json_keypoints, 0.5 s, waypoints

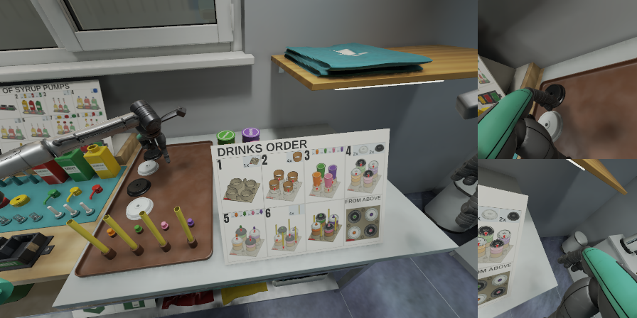R 426 -284 235, 0 0 -100, 89 -46 0, 96, tips 15 -12 123, 21 106 124, 4 106 125, -13 107 122, -28 104 102. L 569 456 94, 0 0 -100, -60 -80 0, 92, tips 15 7 125, 24 -100 126, 6 -100 125, -10 -40 66, -21 -39 59. Base. Camera 152 24 484, 73 23 -64, 27 -96 -4
{"right": {"points": [426.1, -284.0, 354.8, 374.4, -257.8, 234.8, 477.7, -310.7, 234.9], "thumb": [15.0, -12.0, 123.1], "index": [21.1, 105.6, 124.2], "middle": [4.0, 106.3, 125.3], "ring": [-12.5, 106.7, 121.6], "little": [-28.1, 104.4, 102.2]}, "left": {"points": [569.2, 456.6, 213.8, 535.9, 411.5, 94.0, 602.9, 500.6, 93.6], "thumb": [14.7, 6.5, 124.5], "index": [24.3, -100.1, 125.6], "middle": [6.2, -99.8, 125.1], "ring": [-9.6, -40.4, 66.0], "little": [-20.9, -38.6, 59.2]}, "base": [0.0, 0.0, 0.000]}

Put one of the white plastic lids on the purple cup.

{"right": {"points": [426.1, -283.9, 354.9, 374.4, -257.7, 234.9, 477.6, -310.6, 234.9]}, "left": {"points": [553.9, 549.3, 171.2, 534.7, 496.4, 51.4, 572.0, 601.5, 50.9], "thumb": [14.8, 6.5, 124.5], "index": [24.2, -100.2, 125.6], "middle": [6.1, -100.0, 125.0], "little": [-20.7, -38.6, 59.3]}, "base": [0.1, -0.1, 0.000]}
